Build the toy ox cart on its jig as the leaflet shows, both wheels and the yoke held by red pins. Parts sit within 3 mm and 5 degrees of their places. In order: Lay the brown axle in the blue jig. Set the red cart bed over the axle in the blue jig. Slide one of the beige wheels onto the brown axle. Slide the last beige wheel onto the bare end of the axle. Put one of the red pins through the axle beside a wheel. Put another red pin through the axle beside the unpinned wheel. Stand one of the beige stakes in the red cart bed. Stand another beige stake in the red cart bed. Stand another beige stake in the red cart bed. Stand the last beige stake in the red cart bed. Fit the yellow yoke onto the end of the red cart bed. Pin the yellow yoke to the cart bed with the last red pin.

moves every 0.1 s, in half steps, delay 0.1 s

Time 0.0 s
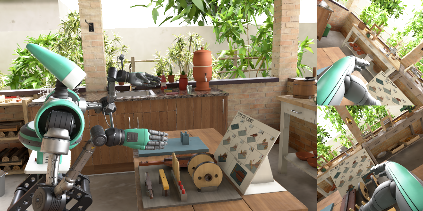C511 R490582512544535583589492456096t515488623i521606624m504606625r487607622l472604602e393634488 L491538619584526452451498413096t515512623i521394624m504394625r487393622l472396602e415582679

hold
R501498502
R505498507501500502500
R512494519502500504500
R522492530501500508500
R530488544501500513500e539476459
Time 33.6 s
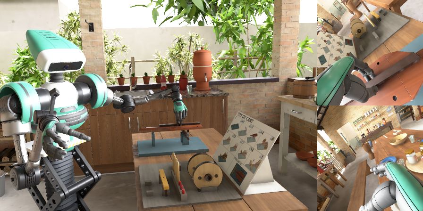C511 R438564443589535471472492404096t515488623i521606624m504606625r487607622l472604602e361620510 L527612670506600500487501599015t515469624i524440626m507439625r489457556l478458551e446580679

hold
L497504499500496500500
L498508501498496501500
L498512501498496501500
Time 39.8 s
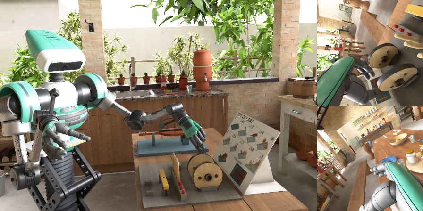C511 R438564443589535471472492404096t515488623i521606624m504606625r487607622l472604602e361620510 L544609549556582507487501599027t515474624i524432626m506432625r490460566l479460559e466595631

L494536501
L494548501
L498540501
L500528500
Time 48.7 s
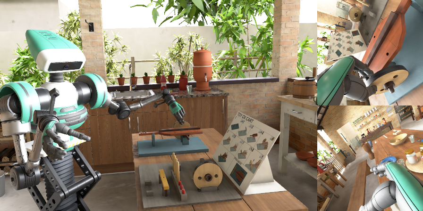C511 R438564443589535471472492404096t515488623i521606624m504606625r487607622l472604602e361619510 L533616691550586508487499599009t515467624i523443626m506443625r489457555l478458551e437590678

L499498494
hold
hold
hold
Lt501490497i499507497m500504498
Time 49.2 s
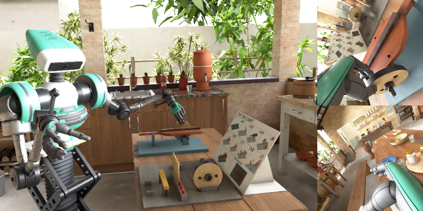C511 R438564443589535471472492404096t515488623i521606624m504606625r487607622l472604602e361619510 L533616691551586507487499599009t515467624i523443626m506443625r489457555l478458551e436591678

Lt499500500i500501500m500501500
Lt500501500i500499500m500499500
Lt500501500i500498500m500498500
Lt500501500i500498500m500497500
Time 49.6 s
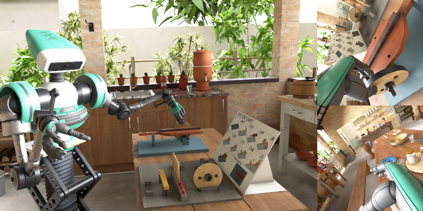C511 R438564443589535471472492404096t515488623i521606624m504606625r487607622l472604602e361619510 L533615691551586507487499599013t515469625i523442626m506442626r489457555l478458551e436591678

Lt500502500i500497500m500497500
Lt500505500i500493500m500494500r500501504l501502502
Lt500503500l500501503
Lt500501500r500502507l501502506
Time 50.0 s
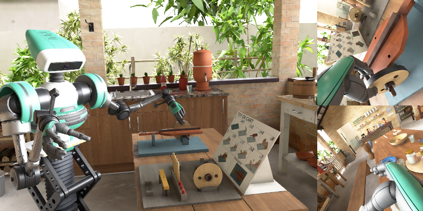C511 R438564443589535471472492404096t515488623i521606624m504606625r487607622l472604602e361619510 L533615691551586507487499599022t515473625i523436626m506436625r490458558l478459552e436590678

Lr500501504l500501503
L500490500i501500500l500500502
L500472500r500500502l501501503
L501456497
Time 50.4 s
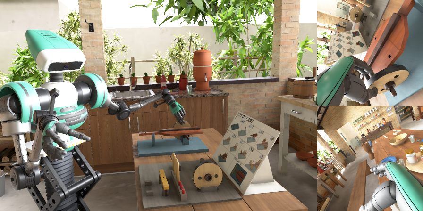C511 R438564443589535471472492404096t515488623i521606624m504606625r487607622l472604602e361619510 L533613691551586507487499599023t515472625i524434626m506435626r490459562l478460556e437590678

L501454493r500500502
L502460475t500502500i500498500m500497500r500500502l500500502
L504468448
L506480419
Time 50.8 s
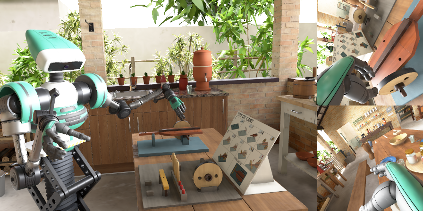C511 R438564443589535471472492404096t515488623i521606624m504606625r487607622l472604602e361619510 L533605686551586508487499599026t514474625i524433626m506433626r490459565l478461559e437589679

L509488396r500500501
L511494384
L511498380499500498500
L509502380
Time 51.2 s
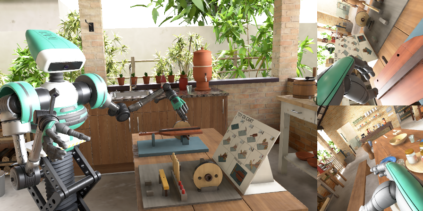C511 R438564443589535471472492404096t515488623i521606624m504606625r487607622l472604602e361619510 L536604664551586508487498599027t514474625i524433626m506432626r490459566l478461560e437594675

L509500380497502497500e503514488
L509500380
L508502379498500496500
L508502379
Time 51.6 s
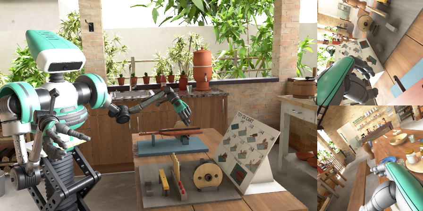C511 R438564443589535471472492404096t515488623i521606624m504606625r487607622l472604602e361620510 L538604640552585507487499599027t514474625i524433626m506432626r490459566l478461560e439596673

L508502379
L509500380499500498500
L509500380498500496500
L509500380
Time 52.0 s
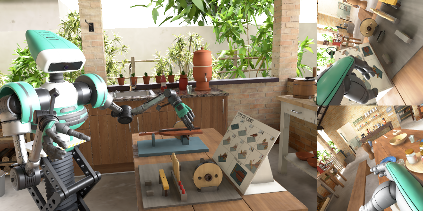C511 R438564443589535471472492404096t515488623i521606624m504606625r487607622l472604602e361620510 L540604616553585508487499599027t514474625i524433626m506432626r490459566l478461560e445595669

L509500380
L509500380498500496500e544504446
L508500379e543510433
L508500379e542510425
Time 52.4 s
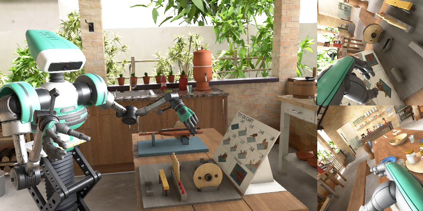C511 R438564443589535471472492404096t515488623i521606624m504606625r487607622l472604602e361619510 L541604592554584507487500599027t514474625i524433626m506432626r490459566l478461560e454596659

L507500379501500497500e540508422
L507500379500500496500
L508500379
L509500380
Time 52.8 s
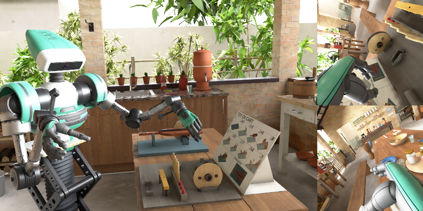C511 R438564443589535471472492404096t515488623i521606624m504606625r487607622l472604602e361619510 L543604568555583507486500599027t514474625i524433626m506432626r490459566l478461560e462597642

L509500380499500498500
L507500379498500496500
L507502379
L507506386
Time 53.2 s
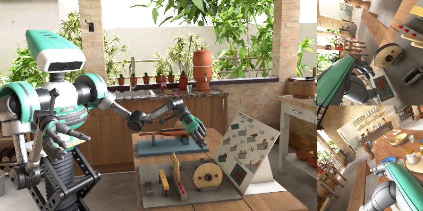C511 R438564443589535471472492404096t515488623i521606624m504606625r487607622l472604602e361619510 L545604544556582507486501599027t514474625i524433626m506432626r490459566l478461560e467595623

L509510394
L507518414
L505526441
L504526470
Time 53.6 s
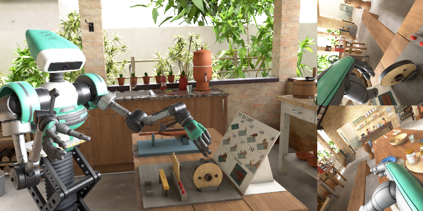C511 R438564443589535471472492404096t515488623i521606624m504606625r487607622l472604602e361619510 L546607526556582507486501599027t514474625i524433626m506432626r490459566l478461560e467591609

L502516488
hold
hold
hold
hold
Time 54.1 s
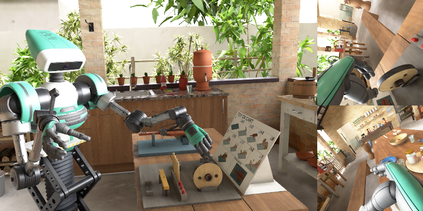C511 R438564443589535471472492404096t515488623i521606624m504606625r487607622l472604602e361619510 L546609524557582507487501599027t514474625i524433626m506432626r490459566l478461560e467591608

hold
L501500502
hold
L501500502
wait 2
L500518500
L500536500
L497548499
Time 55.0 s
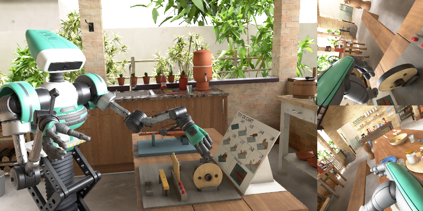C511 R438564443589535471472492404096t515488623i521606624m504606625r487607622l472604602e361619510 L546611525556582507486501599027t514474625i524433626m506432626r490459566l478461560e466592608

L498540501
L498528501
L500514500
hold
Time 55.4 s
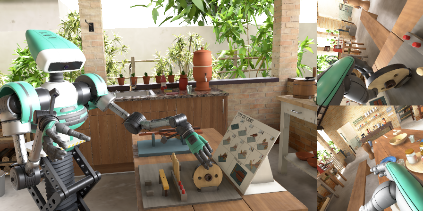C511 R438564443589535471472492404096t515488623i521606624m504606625r487607622l472604602e361619510 L546618525557582507486501599027t514474625i524433626m506432626r490459566l478461560e465594608

hold
hold
Lt501493500i500507500m500506500
hold
Li500507500m500506500
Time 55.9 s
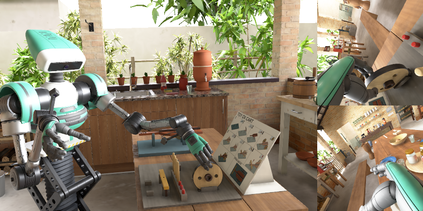C511 R438564443589535471472492404096t515488623i521606624m504606625r487607622l472604602e361619510 L546619524557582507487501599018t515470625i524437626m506436626r490459566l478461560e465594608

Lt500494500i500507500m500506500
Lt500495500i500507500m500506500
Lt500498499i499502499m500506499
Lt500494498i499505498m500502499
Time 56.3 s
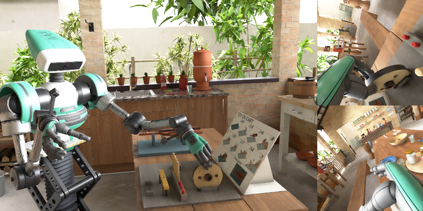C511 R438564443589535471472492404096t515488623i521606624m504606625r487607622l472604602e361619510 L546618524557582507487501599011t515468626i525442627m506441626r490459566l478461560e465594608

Lt501485495i498507497m500504497r500500498l501500498
Lt502478492i498511496m499507496r500500497
Lt502477492m499509496l501499497
Li498512496r500500497l501499497
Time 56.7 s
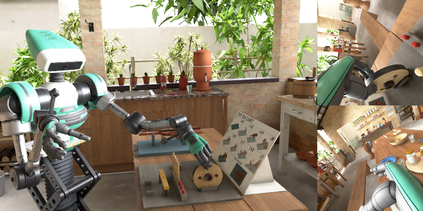C511 R438564443589535471472492404096t515488623i521606624m504606625r487607622l472604602e361619510 L546619524556582507486501599009t515466624i524442626m506441625r490459564l479461558e465594608

Lt502479492m500509496r500500497
Ll501500498
Lr500500497l500500498
hold
L498496501r500499497l500500498
L498482501
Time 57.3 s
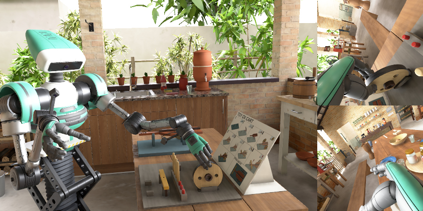C511 R438564443589535471472492404096t515488623i521606624m504606625r487607622l472604602e361619510 L546619524556582507486501599009t516465624i525442626m507441625r490459559l479460554e465594608

L500464500r500499497l500499498
L500450500
L500446504
L500442524r500499499l500499499
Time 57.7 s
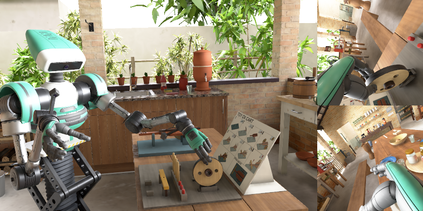C511 R438564443589535471472492404096t515488623i521606624m504606625r487607622l472604602e361619510 L546611525556582506487501599009t515465624i525442626m507441625r490458557l478459552e467592608

L499436548
L498440577
L499448598501500502500
L501464613500500504500
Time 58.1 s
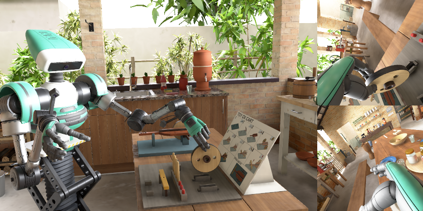C511 R438564443589535471472492404096t515488623i521606624m504606625r487607622l472604602e361619510 L546599538557582506487501599009t515465624i525442626m507441625r490458556l478458551e469591618

L501478617
L500492620500500504500
L498500621e480514585
L496508622500500504500
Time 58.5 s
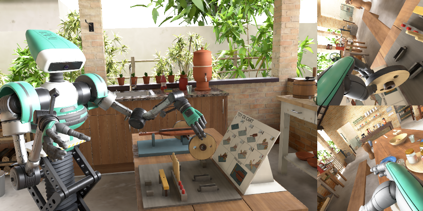C511 R438564443589535471472492404096t515488623i521606624m504606625r487607622l472604602e361620510 L546596561555583506487502599009t515465624i525442626m507441625r490458556l478458551e466593635

L496514622
L496514622502500504500
L493518621502500504500
L493520619
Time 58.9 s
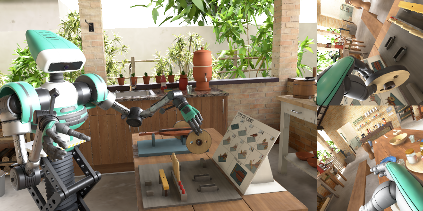C511 R438564443589535471472492404096t515488623i521606624m504606625r487607622l472604602e361620510 L544599585553584506487501599009t515465624i525442626m507441625r490458556l478458551e459594653

L493524619e452504565
L494524618501500502500e450506555
L493526619e451506547
L493530619501500502500e452508540
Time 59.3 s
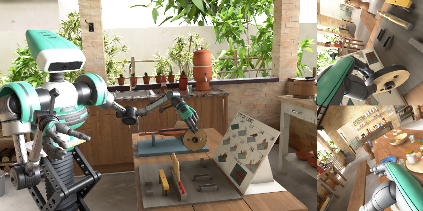C511 R438564443589535471472492404096t515488623i521606624m504606625r487607622l472604602e361619510 L543604609553585505488501599009t515465624i525442626m507441625r490458556l478458551e449595664

L491534615
L491536606
L491536595
L493536570
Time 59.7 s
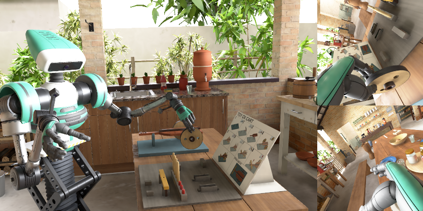C511 R438564443589535471472492404096t515488623i521606624m504606625r487607622l472604602e361620510 L541611630553585505488501599009t515465624i525442626m507441625r490458556l478458551e440598670

L496532547
L499520522
L500506509501498502500
hold
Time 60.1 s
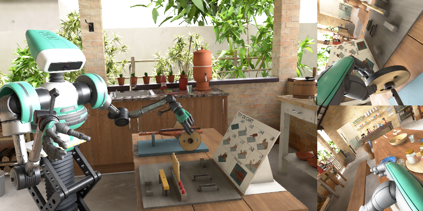C511 R438564443589535471472492404096t515488623i521606624m504606625r487607622l472604602e361620510 L540615636552585506487501599009t515465624i525442626m507441625r490458556l478458551e438599670

hold
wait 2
Lt503479492i497512495r500499500
L499498498
hold
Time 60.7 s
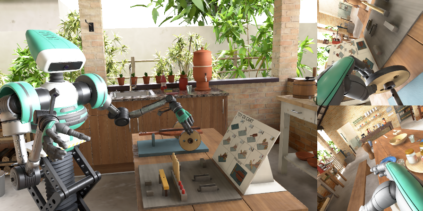C511 R438564443589535471472492404096t515488623i521606624m504606625r487607622l472604602e361620510 L540615636552585506487501599009t515465624i525442626m507441625r490457556l478458551e438599670

hold
hold
L497498503497500499500
L494500507
L493500509496498500500
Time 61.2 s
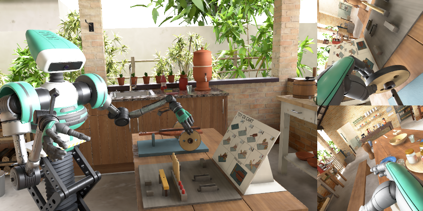C511 R438564443589535471472492404096t515488623i521606624m504606625r487607622l472604602e361620510 L540615636552585505487502599009t515465624i525442626m507441625r490457556l478458551e437599670

L494500511
L496498515
L498498520
L497498529
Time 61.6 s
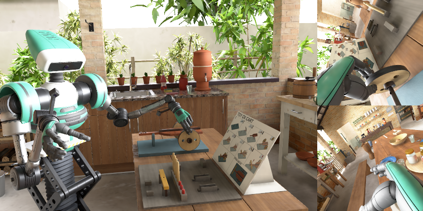C511 R438564443589535471472492404096t515488623i521606624m504606625r487607622l472604602e361620510 L539615639552585504486503599009t515465624i525442626m507441625r490457556l478458551e436600670

L495498539
L493498544
L493500544
L495498539
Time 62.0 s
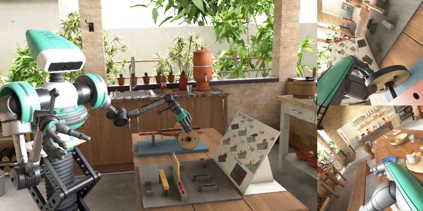C511 R438564443589535471472492404096t515488623i521606624m504606625r487607622l472604602e361620510 L538615647552585504486503599009t515465624i525442626m507441625r490457556l478458551e434599672

L496498530
L496498517500500500500
hold
hold
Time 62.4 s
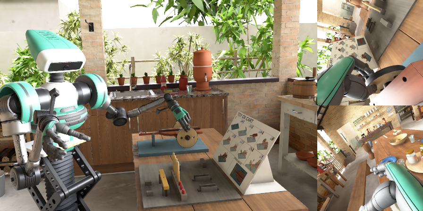C511 R438564443589535471472492404096t515488623i521606624m504606625r487607622l472604602e361620510 L538616652552585504486504599009t515465624i525442626m507441625r490457556l478458551e434599672

L500498500
hold
Lt502489497i498506498m499505498
Lt499500500i500501500m500501500
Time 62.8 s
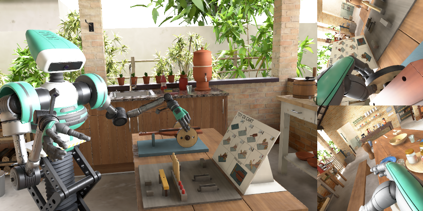C511 R438564443589535471472492404096t515488623i521606624m504606625r487607622l472604602e361620510 L538616652552585504486503599009t515465625i525442626m507441625r490457556l478458551e434599672

Lt500501500i500499500m500499500
Lt500501500i500498500m500498500
Lt500501500i500498500m500497500
Lt500502500i500497500m500497500
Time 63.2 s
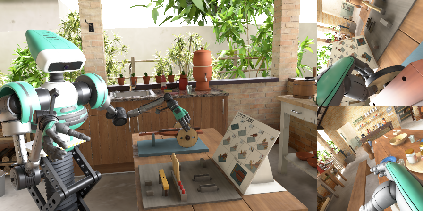C511 R438564443589535471472492404096t515488623i521606624m504606625r487607622l472604602e361620510 L538615652552585504486503599014t515468625i525440626m507439626r490457556l478458551e434599672

Lt500505499i500494499m500495499r500502503l501502502
Li499495499r500503504l501503503
Lt500502500m500498500r500502507l501502505
hold
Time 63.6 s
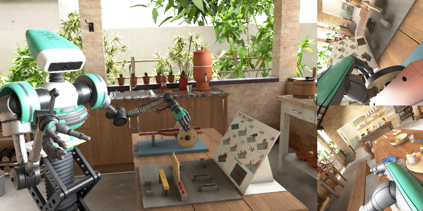C511 R438564443589535471472492404096t515488623i521606624m504606625r487607622l472604602e361620510 L538615652552585504486503599023t515472624i524435625m507435625r490460560l479461554e434599672

L500490500r500500504l500500503
L500474500
L500458500r500500502l500500502
L500448500r500500502
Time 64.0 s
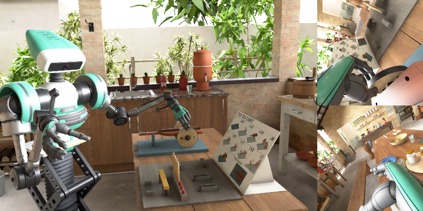C511 R438564443589535471472492404096t515488623i521606624m504606625r487607622l472604602e361620510 L538611652552585504486503599022t515472625i524434625m507435626r490460564l478461557e435598673

L500446500l500500502
L500450500
L500464500
L500480500
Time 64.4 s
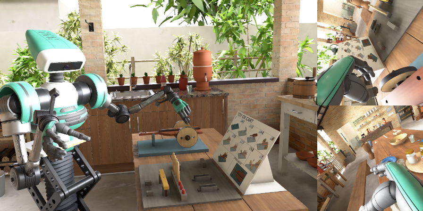C511 R438564443589535471472492404096t515488623i521606624m504606625r487607622l472604602e361620510 L538602652552585504486503599022t515472625i524434625m507435626r490460566l478461559e437594675

hold
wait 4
Lt500504501i500494502m499503497
Lt500516502i498481503m498515486
Lt500530501i496469501m499521468
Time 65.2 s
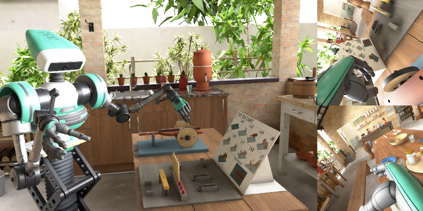C511 R438564443589535471472492404096t515488623i521606624m504606625r487607622l472604602e361620510 L537601652552585504486503599028t515476626i524427627m505440621r490460566l478461559e437594675

Lt500535498i492468497m501518456
Lt500526496i494478496m501508467
Li495490497m501500481
Lm500499493
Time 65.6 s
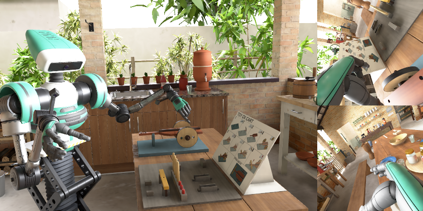C511 R438564443589535471472492404096t515488623i521606624m504606625r487607622l472604602e361620510 L537601652552585504486503599069t515510624i516396624m506457578r490460566l478461559e437594675

Li499498499
hold
L499500498t500493501i500502501
L499500483t500487501i500508501
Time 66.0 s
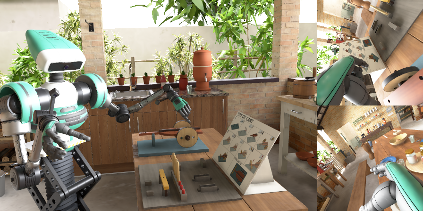C511 R438564443589535471472492404096t515488623i521606624m504606625r487607622l472604602e361620510 L537601652552585504486503599070t515511623i515395624m506457575r490460566l478461559e437594675

L497502462t500484501i500513502
L494506435499498498500t500487500i500515501
L490510413499496498500t500487500i500513500
L485512395500494500500t500486500i500511500
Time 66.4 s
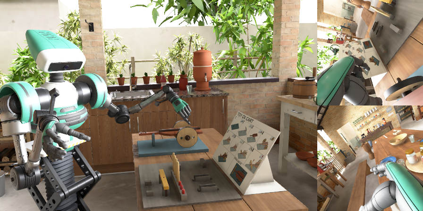C511 R438564443589535471472492404096t515488623i521606624m504606625r487607622l472604602e361620510 L537602640553585505485504599044t515493624i515412626m506457575r490460566l478461559e437596673

L479510387500492500500t500484500i500511500
L476510384500490500500t500487500i500512500
L473506383499486498500t500491500i500512500
L470504385499484498500t500492500i500512500
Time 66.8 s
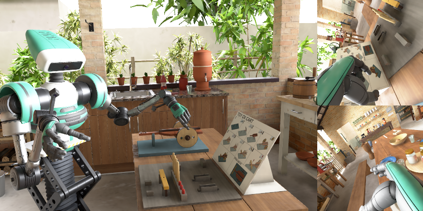C511 R438564443589535471472492404096t515488623i521606624m504606625r487607622l472604602e361620510 L532604618552585509477503597021t515477624i515426626m506457574r490460566l478461559e438599670

L468502385497482499500t500501500i500503500
L466500386497478499500t501493498i501509498m500500498r500500499l501500499
L465498384500476500500t500498500i500504500m500499500r499500500l501500500e535516450
L463498385500474500500t500495499i500506499m500500499e541520434
